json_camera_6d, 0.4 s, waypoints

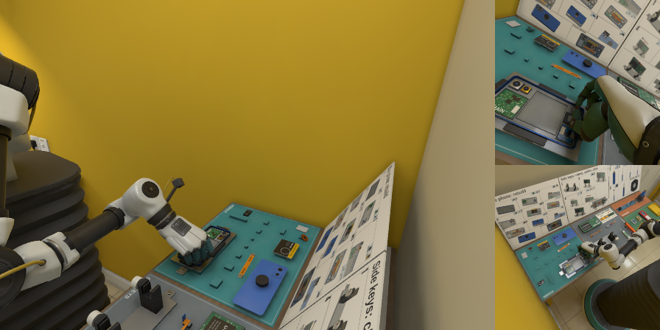R -123 245 722, 15 85 51, 88 12 -46, 0, tips 18 35 106, 19 56 108, 7 44 64, -10 41 58, -22 41 52. Base. Camera 521, 1 -93 -37
{"arm": {"position": [-0.123, 0.245, 0.722], "rotation": [0.448, -0.517, 0.729, 0.882, 0.120, -0.456], "gripper": 0.000, "thumb": [0.018, 0.035, 0.106], "index": [0.019, 0.056, 0.108], "middle": [0.007, 0.044, 0.064], "ring": [-0.010, 0.041, 0.058], "little": [-0.022, 0.041, 0.052]}, "base": [0.000, 0.000, 0.000]}

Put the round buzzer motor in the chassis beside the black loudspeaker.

{"arm": {"position": [-0.123, 0.247, 0.724], "rotation": [0.448, -0.517, 0.729, 0.881, 0.120, -0.457], "gripper": 0.000, "thumb": [0.019, 0.039, 0.104], "index": [0.020, 0.052, 0.106], "middle": [0.007, 0.045, 0.064], "ring": [-0.010, 0.041, 0.058], "little": [-0.021, 0.041, 0.052]}, "base": [0.000, 0.000, 0.000]}
